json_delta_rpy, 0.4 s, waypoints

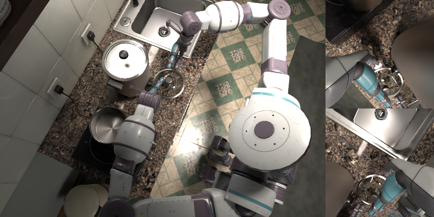R 586 -289 985, 4 86 -51, -2 -51 -86, 119, tips 21 -14 152, 30 128 154, 6 130 155. L 594 -128 986, -2 -86 -51, -2 -51 86, 119, tips 21 14 152, 30 -129 154, 6 -130 155. Camera 402 259 2133, 11 -26 -96, -92 -40 0

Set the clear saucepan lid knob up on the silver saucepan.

{"right": {"position": {"x": 0.8, "y": 13.2, "z": 3.3}, "rotation": {"roll": 0.6, "pitch": 0.2, "yaw": 0.1}, "thumb": {"thumb_x": -0.1, "thumb_y": 0.2, "thumb_z": 0.1}, "index": {"index_x": -0.1, "index_y": 4.9, "index_z": -1.7}, "middle": {"middle_x": 0.0, "middle_y": 0.8, "middle_z": -0.3}}, "left": {"position": {"x": -0.2, "y": -13.6, "z": 2.7}, "rotation": {"roll": -0.2, "pitch": 0.1, "yaw": 0.0}, "index": {"index_x": 0.3, "index_y": -2.2, "index_z": -0.8}, "middle": {"middle_x": 0.0, "middle_y": -0.3, "middle_z": -0.1}}}
